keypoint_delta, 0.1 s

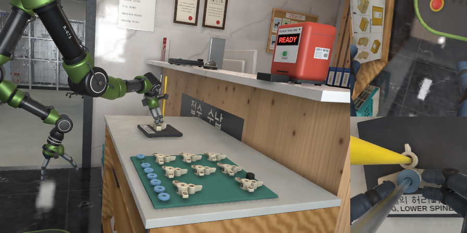R -60 317 1354, 29 92 26, 38 14 -92, 30, tips 0 -24 129, 12 23 131, -12 23 130. L -482 570 1211, 22 97 11, -87 24 -42, 126, tips 0 75 145, 12 -74 147, -12 -74 147. Base. Camera 1118, 2 21 98, 100 -9 0

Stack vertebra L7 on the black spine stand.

R500494500499499504502501496t500500500i500501500m500500500 L500500500500500500500500500 B500500500
